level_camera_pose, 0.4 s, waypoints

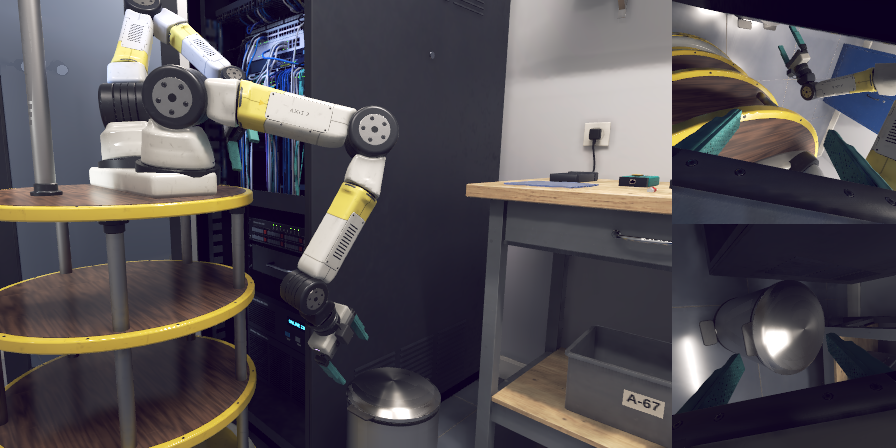R 40 478 991, 39 77 51, 47 -64 61, 108. L -241 3 1194, 25 76 -60, 51 -63 -59, 109. Camera 988, 0 16 99, 100 -1 0
R510619498539577551547436561108 L440501548525576440551437441109

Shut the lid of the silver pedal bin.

done
